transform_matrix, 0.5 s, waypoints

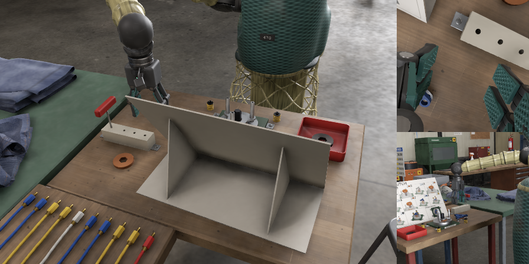R 841 -182 98, 0 1 -100, 11 -99 -1, 68. Camera 1534 289 658, -71 -34 -62, -38 92 -7
matrix: 0.994 0.106 0.002 0.841 0.106 -0.994 0.007 -0.182 0.003 -0.006 -1.000 0.098; gripper: 0.068

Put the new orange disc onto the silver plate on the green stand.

matrix: 0.999 0.044 0.008 0.969 0.044 -0.999 0.001 -0.211 0.008 -0.001 -1.000 0.079; gripper: 0.072
